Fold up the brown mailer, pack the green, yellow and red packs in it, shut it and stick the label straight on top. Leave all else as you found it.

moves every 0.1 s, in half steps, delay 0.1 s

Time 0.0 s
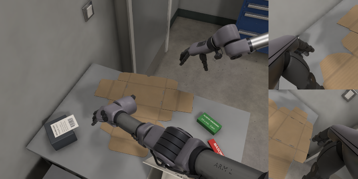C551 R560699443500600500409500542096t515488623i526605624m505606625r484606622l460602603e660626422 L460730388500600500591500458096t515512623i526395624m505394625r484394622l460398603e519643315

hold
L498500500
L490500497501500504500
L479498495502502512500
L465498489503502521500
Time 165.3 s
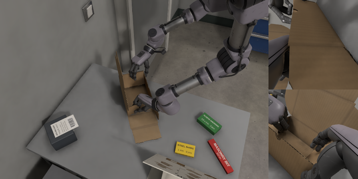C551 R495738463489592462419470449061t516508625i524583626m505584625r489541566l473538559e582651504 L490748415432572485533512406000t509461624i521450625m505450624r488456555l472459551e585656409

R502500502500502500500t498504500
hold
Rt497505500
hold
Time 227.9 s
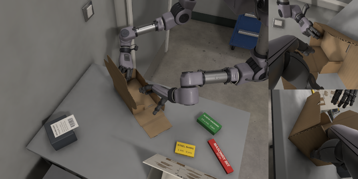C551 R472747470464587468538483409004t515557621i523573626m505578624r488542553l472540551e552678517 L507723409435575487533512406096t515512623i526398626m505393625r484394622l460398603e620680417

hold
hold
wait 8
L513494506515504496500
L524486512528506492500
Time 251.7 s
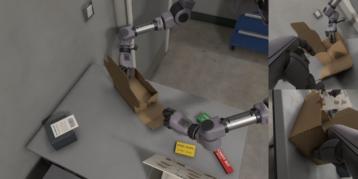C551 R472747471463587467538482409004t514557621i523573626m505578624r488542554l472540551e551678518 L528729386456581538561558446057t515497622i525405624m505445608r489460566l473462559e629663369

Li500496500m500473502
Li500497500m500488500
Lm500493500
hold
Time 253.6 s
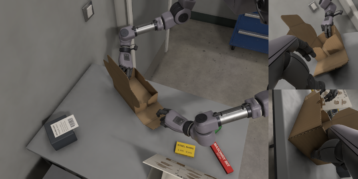C551 R472747471463587467538482409004t514557621i523573626m505578624r488542554l472540551e551678518 L525737391461586533565552445060t515490624i524414625m505414625r489460566l473462559e626669379

L498550510t500499500i500502500m500501500r500501500l500501500
L483534532505500505500t500497500m500502500r500500499
L469508554510500512500t500502500i500502500r500500501
L470478552508500511500i500501500
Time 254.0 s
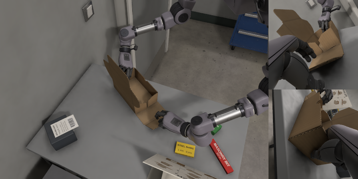C551 R472747471463587467538482409004t514557621i523573626m505578624r488542554l472540551e551678518 L523744395460585534565552445056t515487624i524417625m505417625r489460566l473463559e621673385

L480460535505500505500
L488452524
L488452524502500500500
L484452528500500500500t500499500r500500499
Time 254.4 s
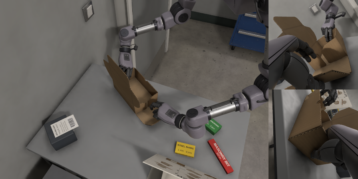C551 R472747471463587467538482409004t514557621i523573626m505578624r488542554l472540551e551678518 L517738404455581537562558448057t515490624i524417625m505417625r489460567l473463559e621675390

L481456531498500498500t500498500
L480456535496500497500
L480460535496500497500t500497500
L478466535498500498500t500496500
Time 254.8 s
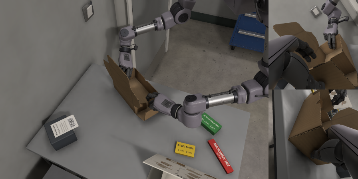C551 R472747471463587467539482409004t514557621i523573626m505578624r488542554l472540551e551678518 L512728411456582536563557447058t515491624i524417625m505417625r489460566l473463559e622677396

L476472537499500496500
L474476538497500495500
L473478544495500495500t500496500
L465484557493500493500
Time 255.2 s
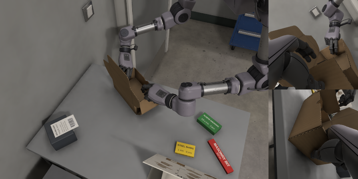C551 R472747471463587467538482409004t514557621i523573626m505578624r488542554l472540551e551678518 L507722418458584535564554446057t515490624i524417625m505417625r489460566l473463559e618680406

L455494568490500488500t501497500
L455508566490500488500
L468518554493500491500t501498500
L485516530497500493500
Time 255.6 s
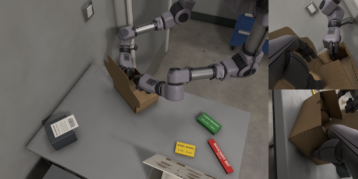C551 R472747471463587467539482409004t514557621i523573626m505578624r488542554l472540551e551678518 L498720431464588530567547443055t515487624i524417625m505417625r489460566l473463559e606681427

L501506506498498498500
L522496477500492502500t501500500
L541490456503484505500
L553486443503482505500t501502500
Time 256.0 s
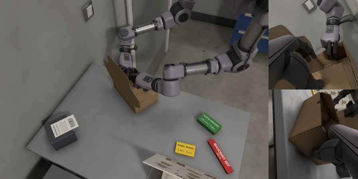C551 R472747471463587467539482409004t514557621i523573626m505578624r488542554l472540551e551678518 L497721433465590528570545444053t515486624i524417625m505417625r489460566l473463559e604680431

L553484441503480505500
L551482443505480507500t500502500
L551484443505482507500t500499500i500502500m500502500
L552492441505490507500t499497500i500501500m500501500
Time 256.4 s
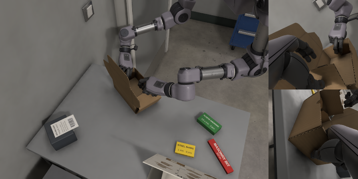C551 R472747471463587467539482409004t514557621i523573626m505578624r488542554l472540551e551678518 L506717422458587525575549455055t516488624i524417625m505417625r489460566l473463559e620680422

L552500439505500509500t500491499i500504500m500504499r500500499l500499499
L550504439506504511500t501483498i499508499m500507498r500500497l500500497
L550504441506506511500t500499500i500501500m500501500r500500501l500500501
L550506441506506511500t499506501i500499500m500499501l500500501
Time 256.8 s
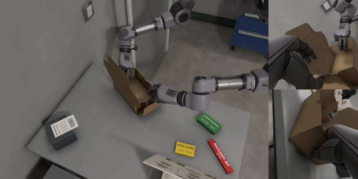C551 R472747471463587467539482409004t514557621i523573626m505578624r488542554l472540551e551678518 L516716409452583527573555459043t516480624i523422625m505421624r489460565l473462558e634674401

L547506442506504511500t499510501r500500502
L532502462505502507500
hold
hold
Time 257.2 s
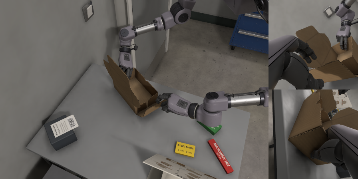C551 R472747471463587467539482409004t514557621i523573626m505578624r488542554l472540551e551678518 L524717399447579531568561459049t515485624i523421625m505420625r489460566l473462559e640663378

hold
L504502499
hold
L507516495502500502500
L509540491505500507500
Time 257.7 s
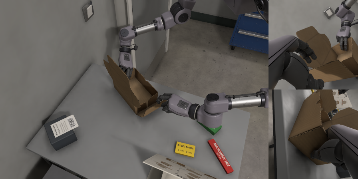C551 R472747471463587467539482409004t514557621i523573626m505578624r488542554l472540551e551678518 L524717399447579532567562460050t515486624i523421625m505420625r489460566l473462559e640663378

L512558486506502511500
L513564484506502511500
L500552502505504509500
L476530535503508505500
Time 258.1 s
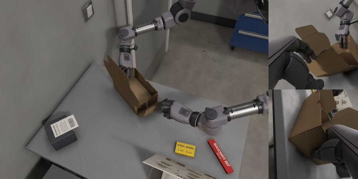C551 R472747471463587467539482409004t514557621i523573626m505578624r488542554l472540551e551678518 L525727397442574535563568462050t515486624i523421625m505420625r489460566l473462559e635665378

L458506562500514500500
L451482569497518493500
L451474567493518491500
L459482554491512491500
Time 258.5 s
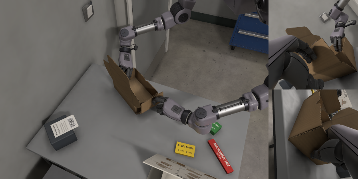C551 R472747471463587467539482409004t514557621i523573626m505578624r488542554l472540551e551678518 L517729408445572541558569457050t515486624i523421625m505420625r489460566l473462559e627673389

L466492549491510491500
L469494546492510489500
L472500540492508489500m500501500
L477510533490508488500
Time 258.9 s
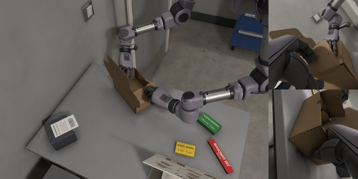C551 R472747471463587467539482409004t514557621i523573626m505578624r488542554l472540551e551678518 L509727419453578541558562448050t515486624i523421625m505420625r489460566l473462559e619679402

L484518526488510488500i500500501
L485520522488510488500
L487522518484510485500t500498500i500501500m500501500
L490522513479510481500t501492499i500503499m500504499r500500499l500500499
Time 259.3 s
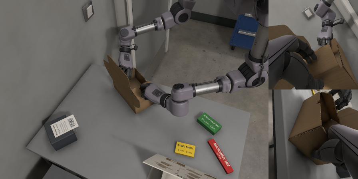C551 R472747471463587467539482409004t514557621i523573626m505578624r488542554l472540551e551678518 L505729425462585538559553440049t515486624i523421626m505421625r489460566l473462559e610681411

L493522509475508476500t501486499i500506499m500506499r500500497l500500497
L495522507474508474500t500492500i500503500m500503500
L495526507473510476500t500494500r500500497
L495534505475514480500r500499498l500499499
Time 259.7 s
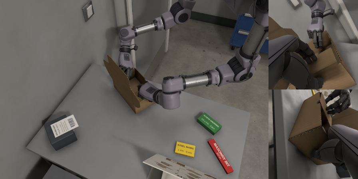C551 R472747471463587467539482409004t514557621i523573626m505578624r488542554l472540551e551677518 L503734426479595525562533428041t515482624i523426625m505424625r489460564l473462557e601682420

L502532502477510490500
L508520499483504505500t501494499
L514514498485500516500t501490499i500504500m500504500
L516514498486500522500t501490498i500505499m500505499
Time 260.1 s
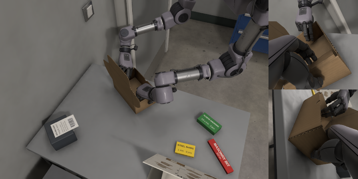C551 R472747471463587467539482409004t514557621i523573626m505578624r488542554l472540551e551678518 L502739426486598510559517421040t515481624i523426625m505425625r489459562l473461556e595681426

L518514499486498524500t501490499i500506499m500506499
L519514497488498523500t501490499i499507499m500506499
L515514496488500524500t502490499i499507499m500505499
L505516493488502526500t502490498i499508499m500505499r500500499l500500499
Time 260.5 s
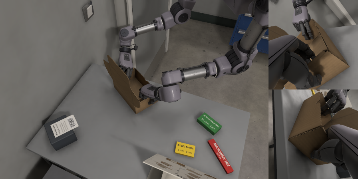C551 R472747471463587467539482409004t514557621i523573626m505578624r488542554l472540551e551678518 L504741425471596501557518420029t515474623i523429625m505430624r489459562l473461556e603680430

L499516492490502529500t502489498i499508499m500506499
L496518489490502529500t501488497i499507499m500506499
L496516489490502523500t500487497i499508498
Lt500485495m500506498l500500499
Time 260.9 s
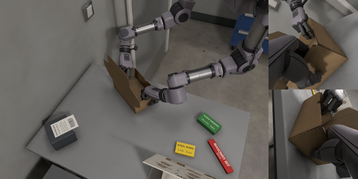C551 R472747471463587467538482409004t514557621i523573626m505578624r488542554l472540551e551677518 L503742424453588494552522417021t517470623i522434625m505435624r488458560l473461555e609680430

L499512492499500504500t500484495i499508498r500501499
L501512492t500483495m500506498
Lt500482495i499509498r500501499
L501510492
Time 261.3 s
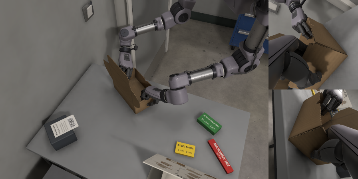C551 R472747471463587467538482409004t514557621i523573626m505578624r488542554l472540551e551677518 L503743423449586492550522416019t518469623i522434625m505436624r488458560l473461554e610680430

Lt500481493i499510497m500508497
L501510492t500480493i499511497l500499499
L502508490
Lt500479492i499512496m500509496r500501499
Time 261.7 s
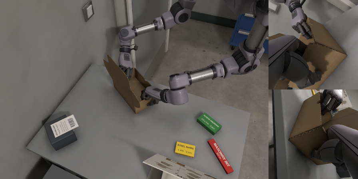C551 R472747471463587467538482409004t514557621i523573626m505578624r488542554l472540551e551678517 L503743423449586492550522416018t517468623i522434625m505436624r488458559l473461554e610680430

Lt501478492m500510496l500500499
Lt501475491i499515496m500513496r500500499
hold
Lt501474489i499515495m500513494r500501499
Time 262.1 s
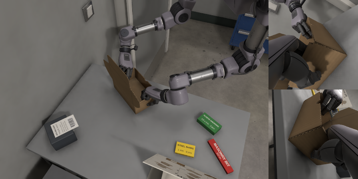C551 R472747471463587467538482409004t514557621i523573626m505578624r488542554l472540551e551678517 L503743423449586492550522416017t517467623i522434625m505436624r488457559l472461553e610680430

Lt502473489i499515495m500514494r500501499
hold
L501508494503500505500t502471487i499516494m500514493r500501499l500499499
L501508492511506510500
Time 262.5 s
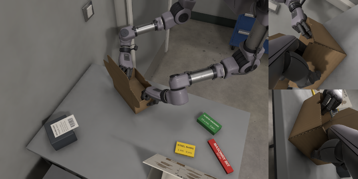C551 R472747471463587467538482409004t514557621i523573626m505578624r488542554l472540551e551678517 L503743423449586492550522416015t517467623i522436625m505437624r488457558l472461553e610680430

L502508490518510515500t503470486i499517494m500515493r500500498
L502508488522514517500t503469485m500515492l500500499
L502510490524514518500
L502510490526516518500
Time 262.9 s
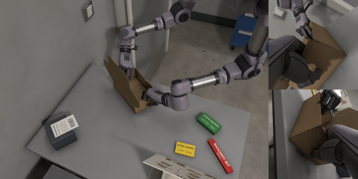C551 R472747471463587467538482409004t514557621i523573626m505578624r488542554l472540551e551678517 L503743422443582503543533416015t517466622i522435625m505437625r488456557l472460551e611681421

L500510490526514518500
L499508492518508513500
L499506496509502505500
L498506500496496497500
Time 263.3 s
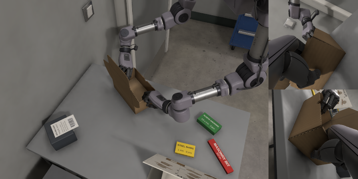C551 R472747471463587467538482409004t514557621i523573626m505578624r488542554l472540551e551678518 L503743422436575518531547417014t517464621i522435625m505436625r488456558l472460551e610681410

L498506502487490490500
L497506504482486485500
L497506504482484485500
L497506506480484485500
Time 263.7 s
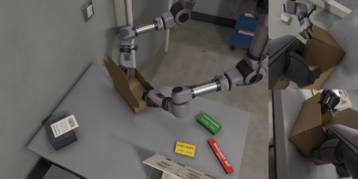C551 R472747471463587467538482409004t514557621i523573626m505578624r488542554l472540551e551678518 L503743421441580508539537416009t517463621i522439624m505439624r488456557l472460551e611681417

L495504503480486485500t503470485m500513494
L497504504488490488500t503469485i499511496m500513495
hold
Lt503469484i499511496m500513494
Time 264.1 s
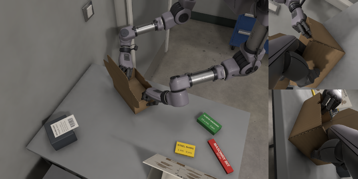C551 R472747471463587467538482409004t514557621i523573626m505578624r488542554l472540551e551678518 L503743421449585492549522416004t517462622i521443623m505442623r488457555l472460551e610680428

L498506502
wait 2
L496520499506498489500
L492530497509498479500
L493532495507500483500t504470484i499513494m500514492
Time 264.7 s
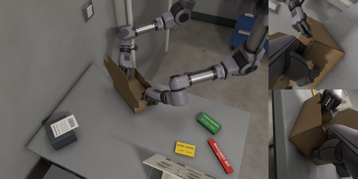C551 R472747471463587467538482409004t514557621i523573626m505578624r488542554l472540551e551677518 L503743421451587493550521416003t516462622i521443623m505442624r488457555l472460551e609680428

L496530497505500491500
L502530500
hold
hold
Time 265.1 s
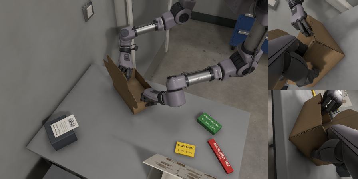C551 R472747471463587468538482409004t514557621i523573626m505578624r488542553l472540551e551678518 L502743421455589494551520417003t515461622i521443624m505442624r488456556l472460551e607681427

hold
L500530500503500492500t504476489i499510496m500511494
L498530500504502488500t503480492i499508497m500509496
L494530499t503483494i499507498m500508497
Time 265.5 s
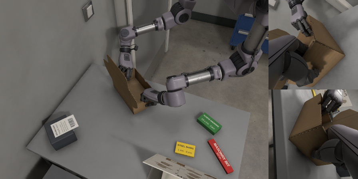C551 R472747471463587468538483409004t514557621i523573626m505578624r488542553l472540551e552678517 L502744421456589494551520416003t515461622i521443624m505442624r488456556l472460551e606681427

L494530497506500489500t503485495i500506498m500507497
Lt503486495i500505498m500506497
L496532497t502487496i500504499m500505498
Lt502488496i500503498
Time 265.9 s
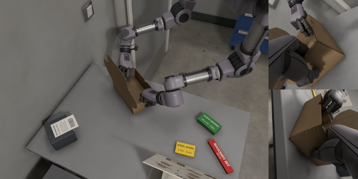C551 R472747471463587468537483409004t514557621i523573626m505578624r488542553l472540551e552678517 L502744420459591495551519416004t515462622i521443624m505442624r488456555l472460551e604681427

L498532498503500494500m500504498
Lt502489496
Li500503499
Rt505522488i498480495m500493499r500501501 L498530498t501492498i500502500m500503499
R510516502504496503500t502508497i499493499m500498500r500500501 L498524498503500494500t500497500i500501500m500501500
R506510501t500499500i500501500m500501500r500500501 L498514498502502498500t500500501i500499500m500499500
R504504501502496502500r500500501 L497506495502502500500t500500499
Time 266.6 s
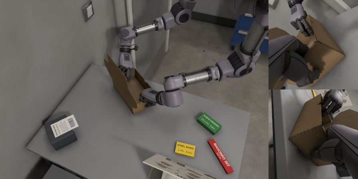C551 R472747471463587468537483409005t513556622i523573626m505578624r488542553l472540551e552678517 L501744421458591495551519416006t515464623i521443624m505442624r488457555l472460551e604681427

R502500498m500501500 L497500495502502500500t500500499i500498500m500499500
R500498498500498502500t500500499i500500499m500501500 L498498498t500500499m500499500
R501496496t500498499i500502500m500503500 L498498498502500500500t500502500i500497500m500497500
Rt501488501i501505500m500507501r500500503l500499502 Lt500507501i501493501m500492501r500501502l500501502
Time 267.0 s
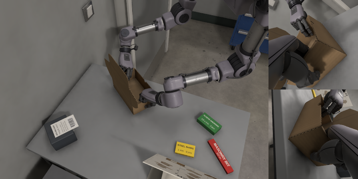C551 R472747471463587468538483409009t513554622i523576626m505580624r488541553l472540551e551678517 L501743420458591496549520415010t515466623i522441624m505441624r488457556l472460551e604681425

R502494498t502476501i501508500m500510501r500499509l500499504 L500496500t500504501i500496501m500496501r500502504l500501504
R506472501t501472502i501511499m500512501l500499505 L506466503502502502500t500508501i501494501m500494501r500501505l500501504
R510446503t500472502i501513499m500512501r500500511l500499505 L513432506506502503500t500508501i501492501m500493501r500501505l500501504
R512432504t500477501i501514498m500512500r500500508l500499504 L517414507506502503500t500510500i501490500m500491500r500501505l500501504
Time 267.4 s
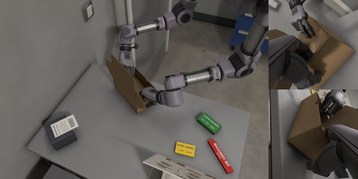C551 R473742471462587468538483409044t515530623i524586625m505592625r489540561l473539555e553678517 L502738420456590498549521415024t515474624i522435625m505434625r488458560l473461555e605681425

R512432504t500484501i501510499r500501509l500499504 L516418504506502503500t500508500i501493500r500501504l500501504
R512432504i500501500m500503499r500500502 L510450503t500504500r500501503
R512438504i499495501r500500499 L504482501502502500500t500500501m500499500
R507460505i499493501m500498500 Lt500498500
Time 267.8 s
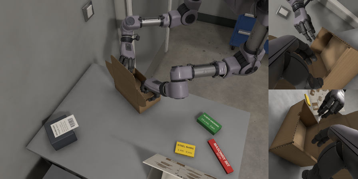C551 R476727472462587468539483409072t515511624i525596624m505601625r489540569l473538559e560680518 L504724421455589501547525416041t515482624i523427625m505426625r489460565l473462559e609681427

Ri499494501m500498501r500500498 Lr500500501
R498500500m500497501r500500499 Lt500499500
Ri500497500m500497500 Li500499500
Ri500497500m500497500
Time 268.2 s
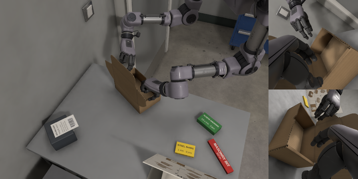C551 R476724472462587468539483409068t515510624i524589625m505598626r489540566l473538560e561680518 L504724421455589501547525415039t515481624i523426625m505426625r489460566l473462559e609681427

Ri500497500m500497500
R498502498i500497500m500497500 L498502500
R497502495i500497500m500497500 L496500501
Ri500497500m500497500 L496500501
Rm500497500
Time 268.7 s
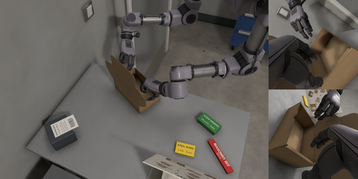C551 R476724471463587468539483409064t515510624i524585625m505594625r489540566l473538560e560680518 L504724421455589501547525415040t515481625i523426625m505426625r489460566l473462559e609681427

Rm500497500
R500500500m500497500
Rm500497500 B499498500
Rm500497500 B495492501
Rm500497500 B489482503
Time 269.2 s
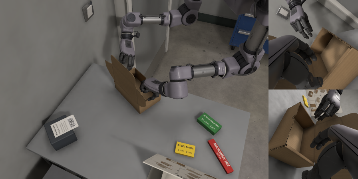C551 R476724472462587468539483409061t515511624i524583625m505590625r489540566l473538560e560680518 L504724422455589501547525415040t515481625i523426625m505426625r489460566l473462559e609681427

Rm500497500 B483470506
Rm500497500 B478460508
Rm500497500 B473452509
Rm500497500 B469447509
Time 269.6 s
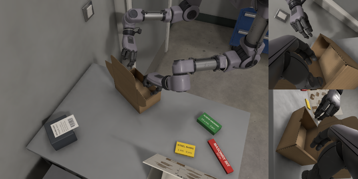C551 R479724482463587467540483410059t515511624i524583625m505586625r489540566l473538560e563680530 L508724432455589501548525416040t515481625i523426625m505426625r489460566l473462559e613681440

B467443510
B468443510
R498498498500500500500 B468443510
B470447510
